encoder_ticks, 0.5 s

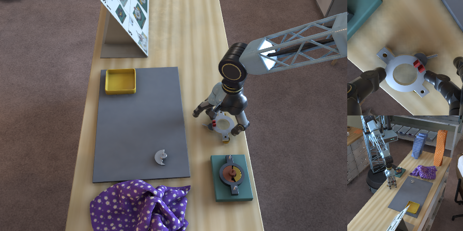R joints 27 51 24 85 -24 49 12, 808 -156 36, 0 0 -100, 99 -13 0, 67, tips 0 -46 176, 30 94 177, 0 44 178, -30 95 176. Torso joints 480. Camera 583 498 952, 33 -51 -80, -83 -56 2
2355,2625,2318,3020,1771,2606,2188,67,0,-46,176,30,94,177,0,44,178,-30,95,176,480

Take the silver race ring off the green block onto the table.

2353,2629,2315,3020,1770,2600,2189,53,0,-31,173,30,94,177,0,21,173,-30,95,176,480
